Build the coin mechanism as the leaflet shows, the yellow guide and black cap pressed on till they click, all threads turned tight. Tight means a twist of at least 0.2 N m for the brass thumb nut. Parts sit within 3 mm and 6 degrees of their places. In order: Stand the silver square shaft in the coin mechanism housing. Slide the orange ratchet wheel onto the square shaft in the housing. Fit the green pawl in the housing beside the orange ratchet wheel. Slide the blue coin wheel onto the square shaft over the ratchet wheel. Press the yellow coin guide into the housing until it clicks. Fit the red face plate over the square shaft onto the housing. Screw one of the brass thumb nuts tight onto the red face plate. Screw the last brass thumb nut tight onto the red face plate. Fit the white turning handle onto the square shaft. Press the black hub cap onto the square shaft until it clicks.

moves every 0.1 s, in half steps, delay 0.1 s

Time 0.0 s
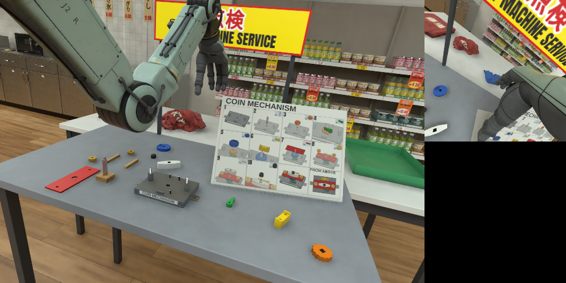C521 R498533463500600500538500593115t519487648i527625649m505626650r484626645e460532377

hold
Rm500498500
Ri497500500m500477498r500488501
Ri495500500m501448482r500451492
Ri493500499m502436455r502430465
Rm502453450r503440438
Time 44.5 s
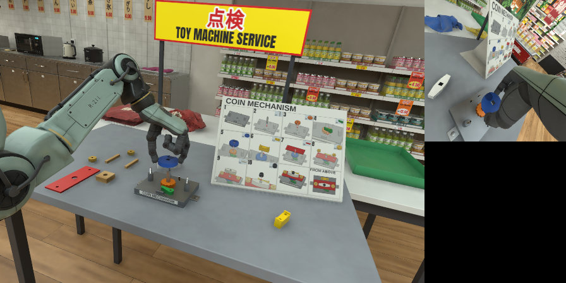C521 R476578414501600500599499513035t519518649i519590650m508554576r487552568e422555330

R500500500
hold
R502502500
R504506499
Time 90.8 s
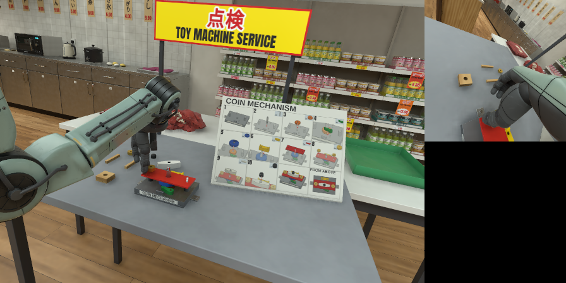C521 R455588425500600499455501590049t524517650i531586649m508586649r487549580e427554332

R536500523t494510499
R545500503t490505499
R540500482t490499500
R525502466t492493501
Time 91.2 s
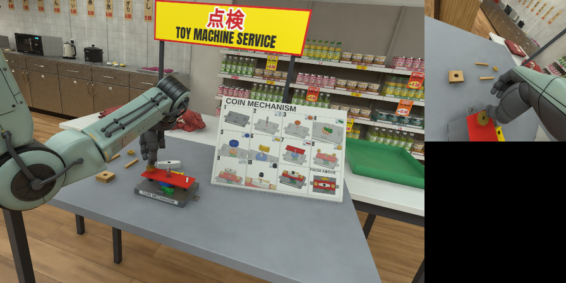C521 R461587429500600500456500590031t522536647i531586649m508586649r487549580e430553337

R501502457t495490502
R480502461t499489502
R462502476t503491501
R455500497t507496501
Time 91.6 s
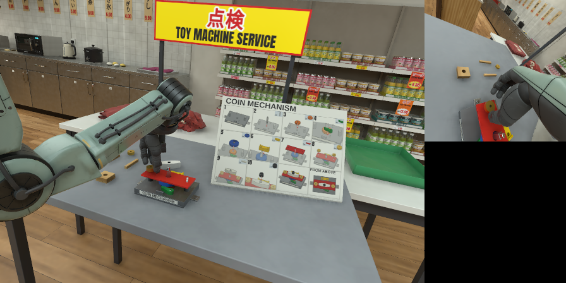C521 R461588422500600500455500590043t511524648i531586649m508586649r487549580e429554332

R461500520t508501501
R476500538t507506500
R499500545t504510499
R521500541t500512499
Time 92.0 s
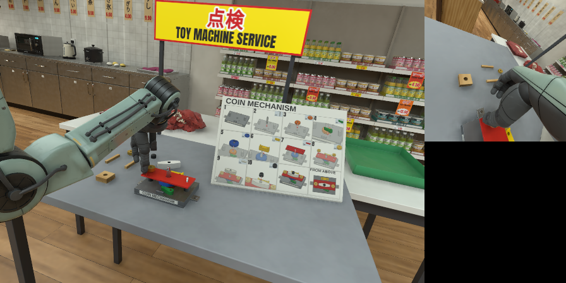C521 R454588426500600499455501590049t524518650i531586649m508586649r487549580e426554332

R538500524t495510499
R546500509t491505499
R530500499t491499500
R512500498t493496500
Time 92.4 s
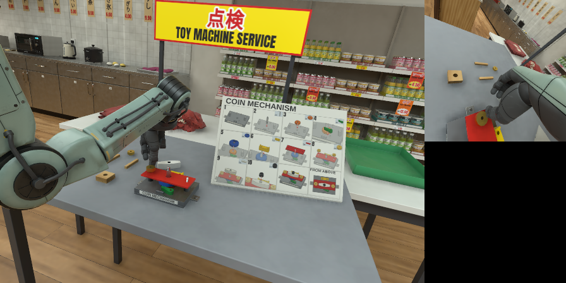C521 R461588430500600500456500590035t521532648i531586649m508586649r487549580e431553337

Rt499496501
Rt501496500
R498500500
Rt501498500
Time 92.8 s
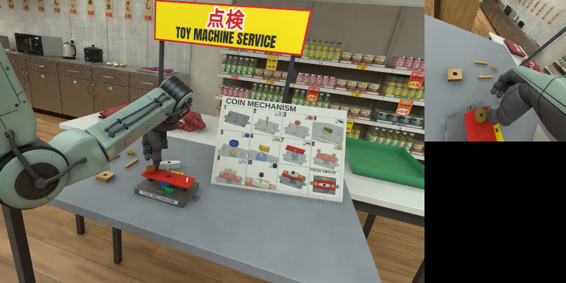C521 R462588430500600500455500589040t519527648i531586649m508586649r487549580e431553338

R501500496
R503500491
R502500490
R502500488t502497501
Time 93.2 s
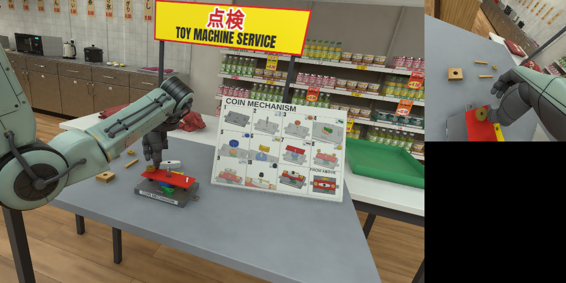C521 R462588429500600500455500589038t518529648i531586649m508586649r487549580e431553337

R502500488t502496501
R500500486t503495501
R498500484
R496500485t505495501
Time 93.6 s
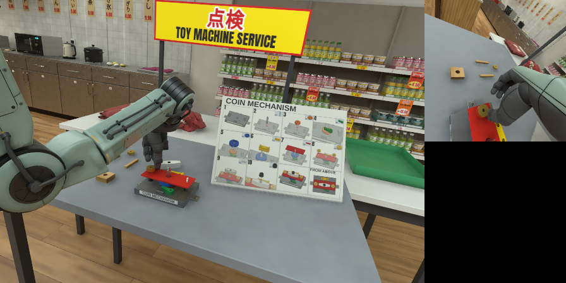C521 R463588427500600500455500589038t516529648i531586649m508586649r487549580e431553336

R494500485t506494501
R492502485t508495501
R490502485t509498501
R488500488t510501501
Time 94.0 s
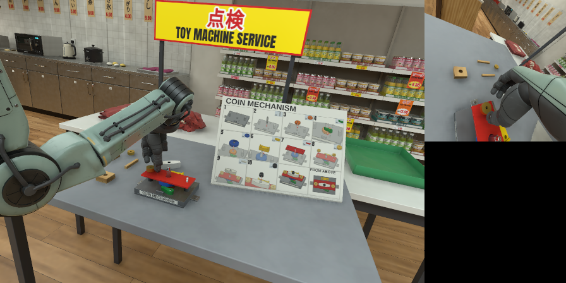C521 R463588424500600500455500589045t515522649i531586649m508586649r487549580e430554334

R486500490t509504500
R485500494t508506500
R486500498t506509499
R486500500t504510499
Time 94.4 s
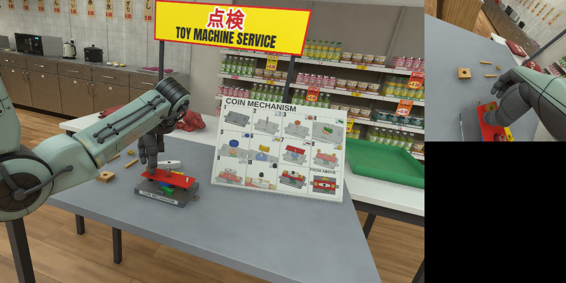C521 R460588422500600500455500589048t524518650i531586649m508586649r487549580e428554332

R486500502t501512498
R486500504t499512498
R489500508t498512498
R492498511t496511499
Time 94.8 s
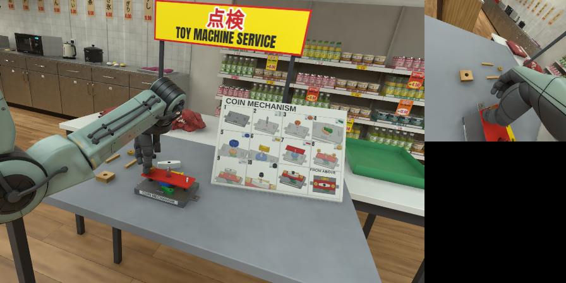C521 R458588422500600500455500589043t526524649i531586649m508586649r487549580e427554331

R492498513t495510499
R494498513t493508499
R498500514t492505499
R500500514t492502499
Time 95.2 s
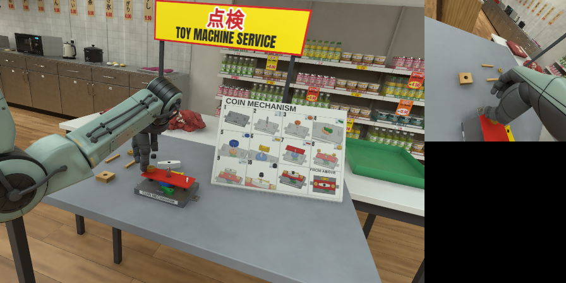C521 R455588424500600500455500590035t525532648i531586649m508586649r487549580e427554331

R504498514t491500499
R506498515t491498500
R508500515t491496500
R510500513t491494500
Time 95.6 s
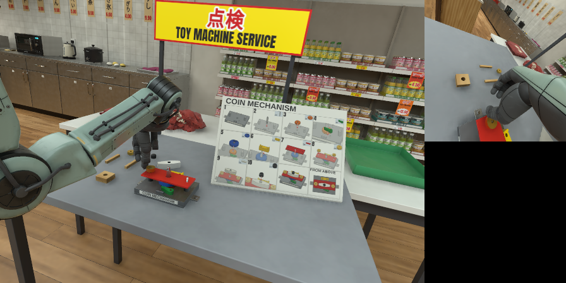C521 R455588427500600500456500590033t521534648i531586649m508586649r487549580e427554333

R514500510t492492500
R515500508t493491501
R517502503t493490501
R516502501t494488501
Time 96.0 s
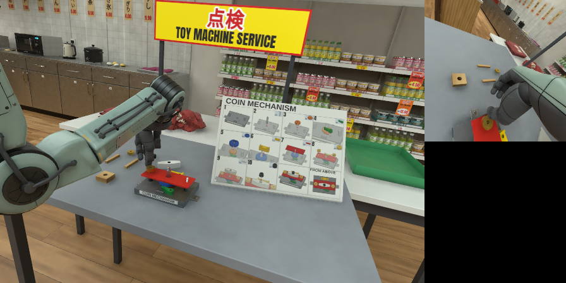C521 R457587429500600500456500590034t518533647i531586649m508586649r487549580e429554335

R516502500t497487501
R514502496t500487502
R513502492t501487502
R513502490t502486502
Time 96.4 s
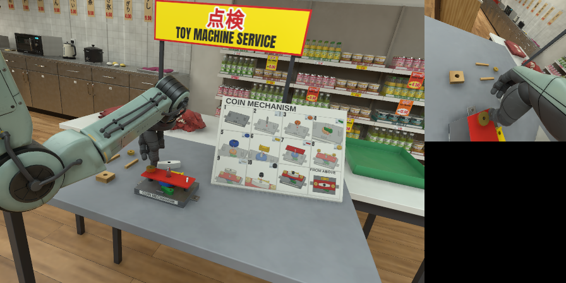C521 R460587429500600500455500589036t515531647i531586649m508586649r487549580e430553336

R512502486t502484502
R500500500t503483502
R494502501t503481502
R497502496t504483501
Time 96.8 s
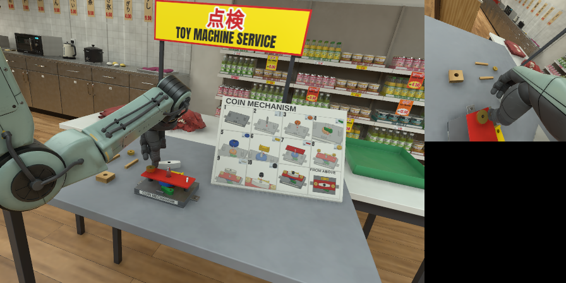C521 R460587430500600500455500589039t515528648i531586649m508586649r487549580e431553337

Rt506485501
Rt507484501
hold
Rt508485501
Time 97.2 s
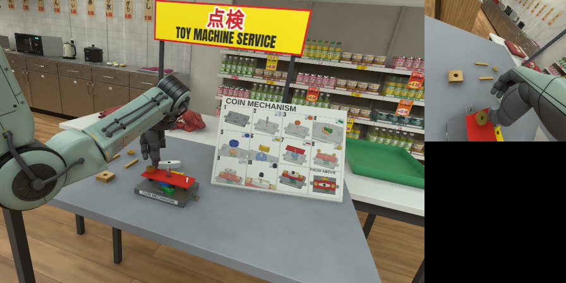C521 R460587430500600500455500589040t516527648i531586649m508586649r487549580e431553337

R498494490
R498488490t509485501
R499482492
R499484492t509486501
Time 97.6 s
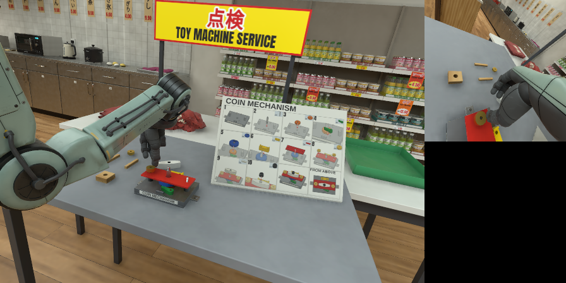C521 R461585430501600500455500589043t517524648i531586649m508586649r487549580e431553337

Rt510491501
R497496496t503502500
Rt496511500
Rt494513499
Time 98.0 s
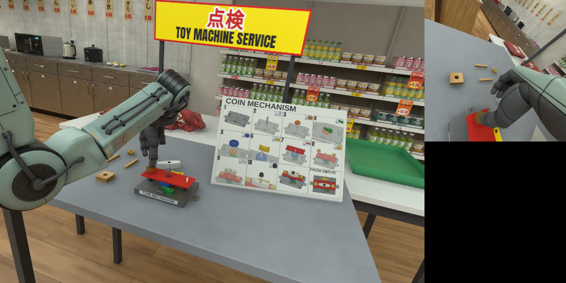C521 R460584428500600500455500589052t525515649i531586649m508586649r487549580e431553337

hold
hold
R504500485
R507500467
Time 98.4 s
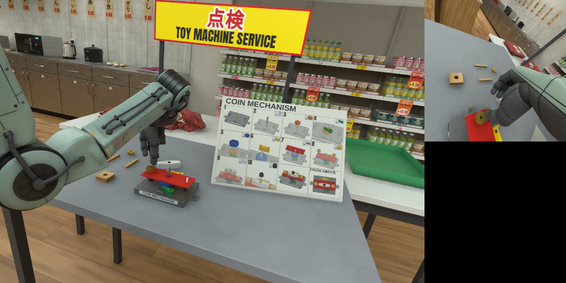C521 R460584428500600500455500589041t520525649i531586649m508586649r487549580e431553337

R509500454
R511504452
R509512466
R504518485
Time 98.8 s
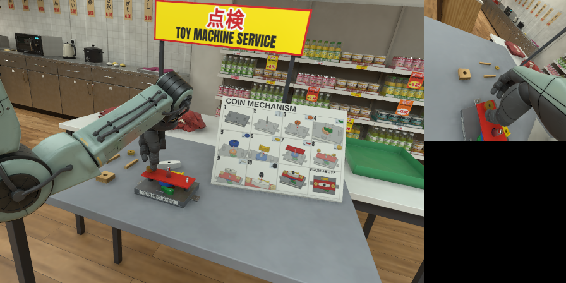C521 R462584419500600500455500590041t520525649i531586649m508586649r487549580e428554332

R500516498
R500512502
hold
R500502500
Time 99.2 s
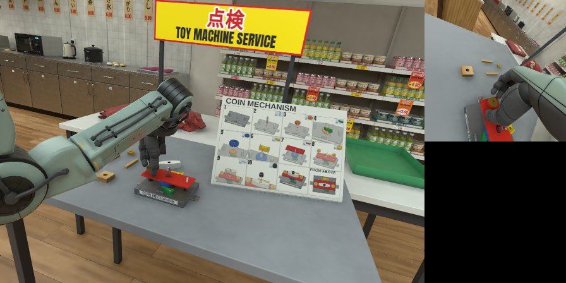C521 R463588418500600500455500589041t520526649i531586649m508586649r487549580e427554330

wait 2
Rt499499500i500501500
Rt499503500i500497500m500497500
Rt500504500m500496500
Rt500505500i500496500m500496500
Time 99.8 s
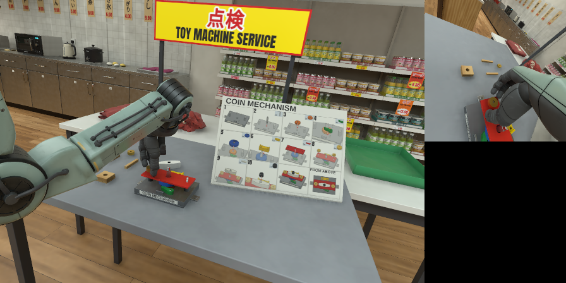C521 R463588418500600500455500589041t519526649i531585650m508586649r487549580e427554330

Rt500504500i500497500m500496500
Rt500504500i500497500m500496500
Rt500504500i500497500m500496500
Rt500504500i500497500m500496500
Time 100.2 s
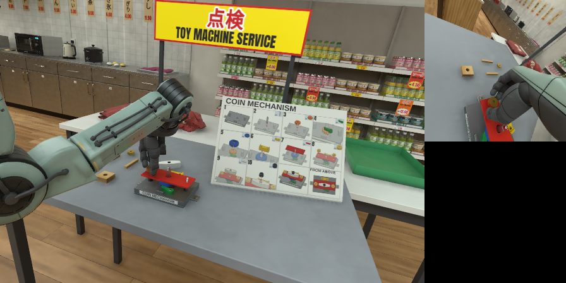C521 R463588418500600500455500589030t519531649i531581650m508580649r487549580e427554330

Rt500504500i500497500m500496500
Rt500504500i500496500m500496500
Rt500504500m500496500
Rt500499500i500496500m500496500
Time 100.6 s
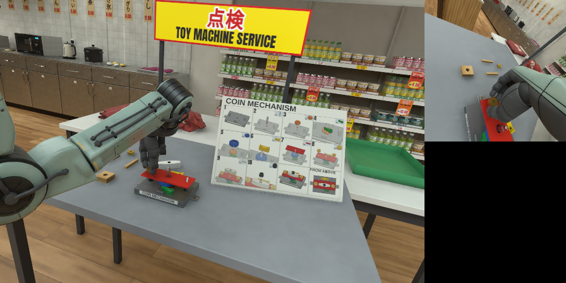C521 R463588418500600500455500589021t520535649i531576650m508575650r487549580e427554330

Rt500502499i500501500m500499500
Rt501516495i499494498m499494497r500500498
Rt503529490i498489496m499489494r500500496
Rt504535486i498484495m499485493
Rt504533487r500500496
Rr500500497
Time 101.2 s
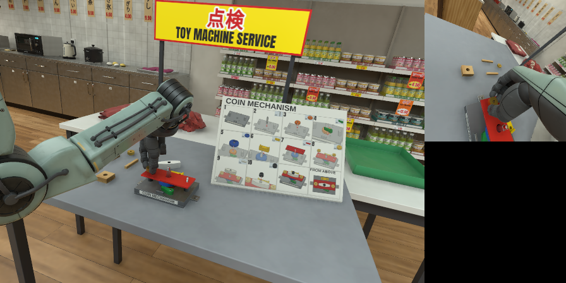C521 R463588418500600500455500589016t519538648i531574649m508573649r487549577e427554330

Rr500500497
Rr500500497
Rr500501497
hold
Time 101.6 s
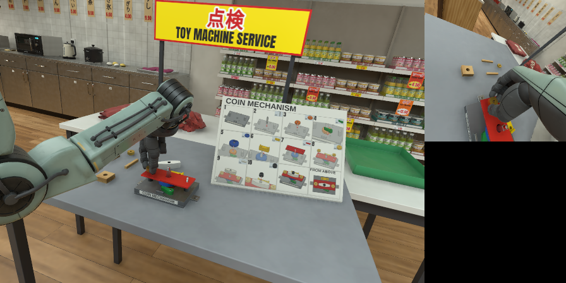C521 R463588418500600500455500589015t519539648i531574649m508572649r487549573e427554330

R498498502500522500500r500501497
R498498502500550500500
R498498500500566500500
R500498502500570498500t507533487r500501498
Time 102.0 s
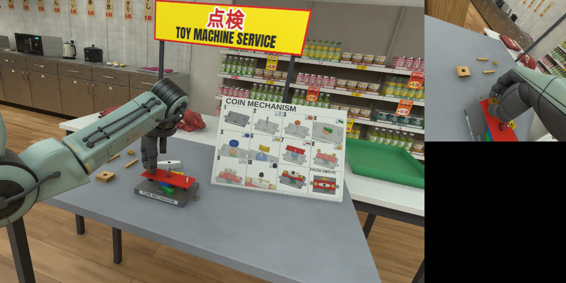C521 R463588418500600499472500596016t517538648i531573649m508573649r487550569e424555327

R500500502500570498500
R500498502502568498500
R502498502502564498500t512533487m499484492r500501500
R502498502500562500500
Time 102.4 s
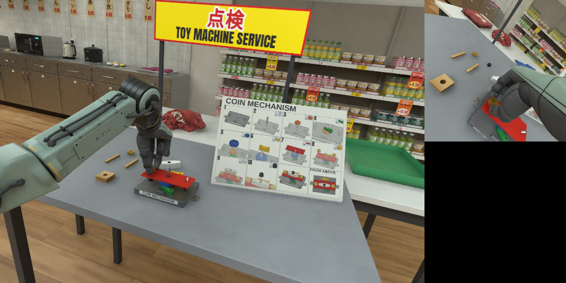C521 R462588418500600499523501597015t513539648i531572649m508574650r487551567e417555318

R500498502500562500500
R498498502500562498500t515533487i496486494m499487494
R498498502500560498500
R500498502500538498500t518533487
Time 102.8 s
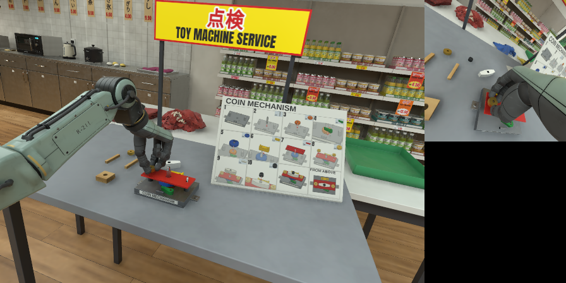C521 R463588418500600500564500577013t512539647i532572649m508571648r487552568e417555315

R502498502500516498500
R504498499500504500500
hold
hold
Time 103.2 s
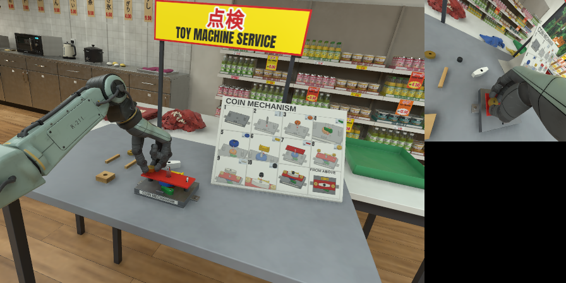C521 R462588418500600500576500565014t516539648i531572649m507572649r487552568e417555316

R500500500500500500500
hold
hold
Rt515533486
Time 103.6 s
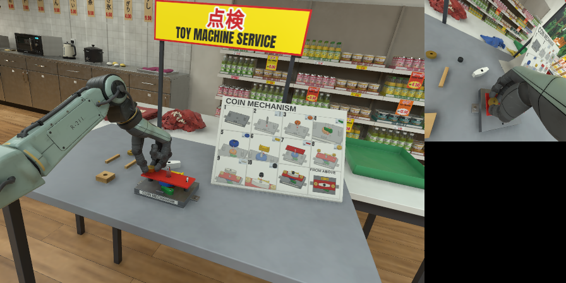C521 R462588418500600500575500566014t516539648i531572649m507572649r487552568e417555316

R500500500500500500500
hold
hold
hold
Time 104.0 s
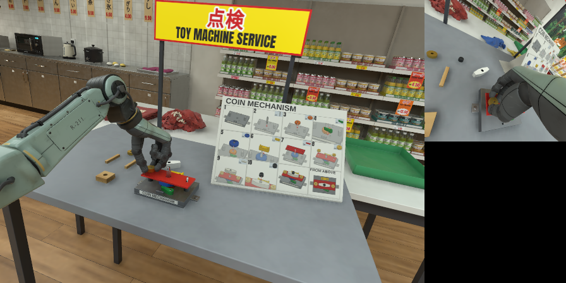C521 R462588418500600500574500567014t518539648i531572649m507573649r487552568e417555316

hold
Rt507517495i498493498m500492497
Rt499500500i500499500m500499500
Rt500499500i500501500m500501500
hold
Rt501500500i500501500m500501500
Ri500501500m500501500
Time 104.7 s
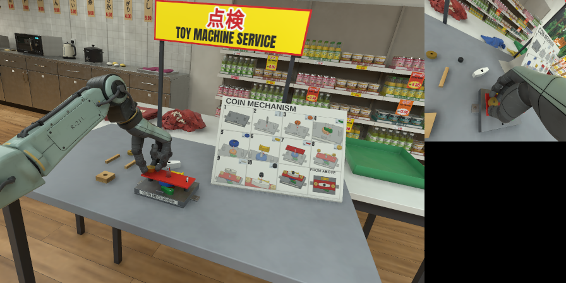C521 R462588418500600500575500566019t517536648i532574649m507574649r487552568e417555316

Rt501497500i500504500m500504500
Rt502497499i500504499m500504499
Rt501497499
Rt501498500i499502500m501501500r500498505
Ri499501501m501501501r500497508
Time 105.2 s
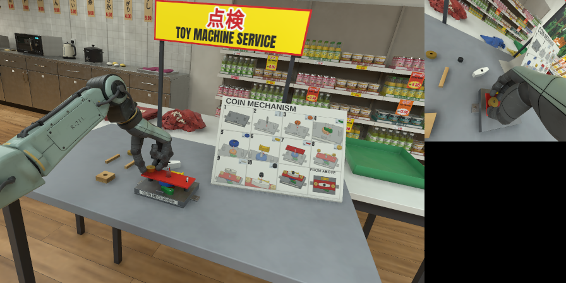C521 R462588418500600500575500566026t519533648i532578648m507578648r487552568e417555316

Rr500497508
Ri500500501r500499506
Rr500500504
Rr500500503
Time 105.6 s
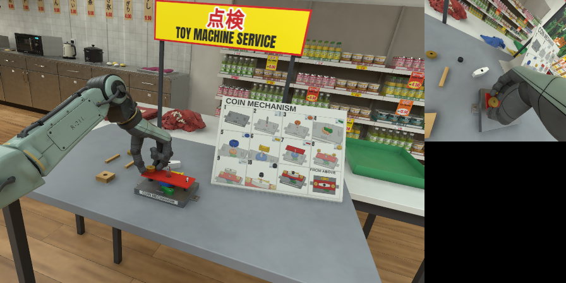C521 R462588418500600500575500566028t519532648i531579649m508579649r487548577e417555316

R500492502t500496500i500505500m501505500
R501478504498500500500t500492500i500509500m501509500
R490468526498492500500t500489500i500511500m500511500
R467470562498478500500i500508500
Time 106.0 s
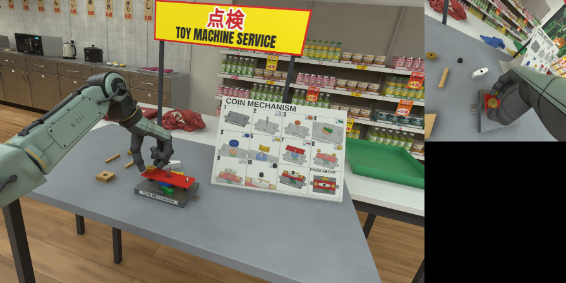C521 R462585419500600500575500566036t519528648i531584650m508584649r487548579e418555317

R449482591500470500500
R443498602500466500500
R441512604500466502500
R441520602500466502500
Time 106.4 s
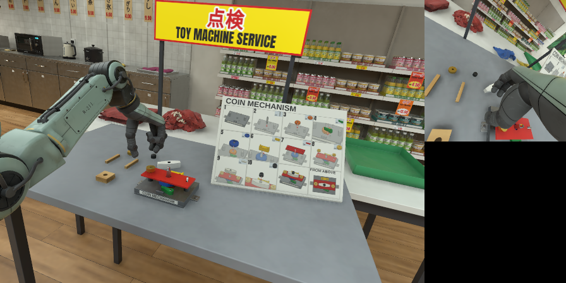C521 R453582436500600499560501580052t519521648i531592650m508591649r487548579e421555331

R443524600502466500500
R445528600502466502500
R449530591502468502500
R457530576502474502500
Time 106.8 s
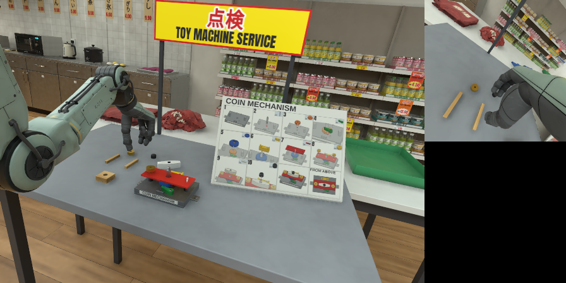C521 R440587458500600498538502593052t519521648i531592650m508591649r487548579e422551347

R470526553502480502500
R483518531502488502500
R492510513502494502500
R498504502502498500500
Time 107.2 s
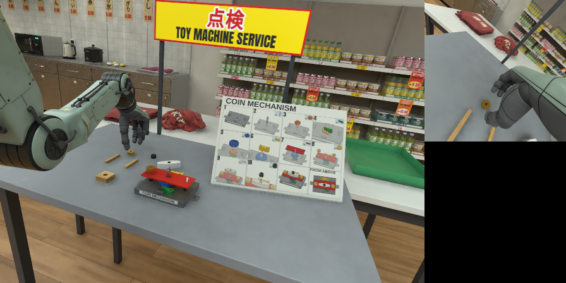C521 R433592470500600498523502597052t519521648i531592650m508591649r487548579e422548356

hold
hold
hold
R500504498502488500500t500504500i500497500m500497500
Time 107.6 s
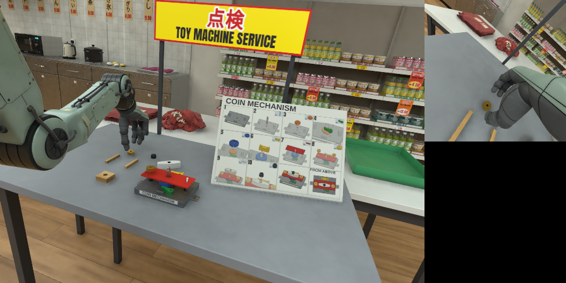C521 R433593471500600499522501598052t519521648i531592650m508591649r487548579e422548356

R497510496502478500500t500506500i500495500m500496500
R497522496502476500500
R498530498502478502500t500504500i500495500m500496500
R498530498t500503500i500495500m500496500
